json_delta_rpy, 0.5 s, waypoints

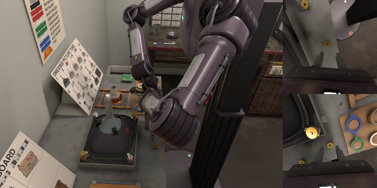R 248 -36 52, 0 0 -100, -33 -94 0, 38. L 217 143 76, 0 0 -100, -92 39 0, 41. Base. Camera 322 775 834, -3 -79 -61, -100 3 2

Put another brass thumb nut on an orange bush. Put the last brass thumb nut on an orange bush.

{"right": {"position": {"x": 0.3, "y": 0.0, "z": 0.2}, "rotation": {"roll": -0.1, "pitch": 0.1, "yaw": -0.1}}, "left": {"position": {"x": 5.0, "y": -26.2, "z": -22.5}, "rotation": {"roll": 0.1, "pitch": 0.0, "yaw": 18.9}}, "base": {"forward": 0.0, "left": 0.1, "turn_left": 0.0}}
